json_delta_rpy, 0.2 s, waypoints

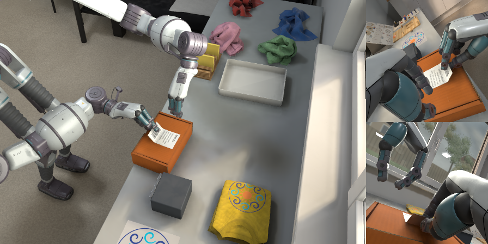R 692 -87 827, 75 -7 -65, 62 -25 74, 0, tips 21 51 153, 25 66 155, 9 56 79. L 763 3 878, 0 0 -100, -3 100 0, 20, tips 21 -38 153, 30 -78 155, 6 -78 154. Base. Camera 1067 -850 1830, -21 63 -75, 95 32 0

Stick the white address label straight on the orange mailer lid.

{"right": {"position": {"x": -0.2, "y": -0.1, "z": -0.1}, "rotation": {"roll": 0.0, "pitch": -0.1, "yaw": 0.0}, "thumb": {"thumb_x": 1.4, "thumb_y": 10.1, "thumb_z": -2.7}, "index": {"index_x": 2.1, "index_y": -12.2, "index_z": -4.2}, "middle": {"middle_x": 0.0, "middle_y": 0.1, "middle_z": 0.0}}, "left": {"position": {"x": -3.5, "y": -18.0, "z": -2.0}, "grip": 0.16, "thumb": {"thumb_x": -0.1, "thumb_y": -0.7, "thumb_z": -0.4}, "index": {"index_x": 0.0, "index_y": -0.4, "index_z": -0.5}, "middle": {"middle_x": 0.0, "middle_y": -0.1, "middle_z": 0.0}}}
